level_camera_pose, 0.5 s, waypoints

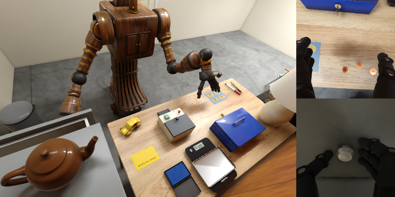R -330 848 237, 41 -1 -91, 91 0 41, 50, tips 0 -35 145, 23 33 146, 0 33 146, -23 33 146. L 446 606 621, 27 82 -50, -88 0 -47, 126, tips 0 76 145, 23 -74 147, 0 -74 147, -23 -74 147. Camera 916, 8 75 66, 99 -11 0
R418712309541499409591500541050t500500500i500500500m500500500r500500500 L611652405527582450412500453126t500500500i500500500m500500500r500500500

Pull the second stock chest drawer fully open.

R419712307541500409591500541050i500499500m500499500r500499500
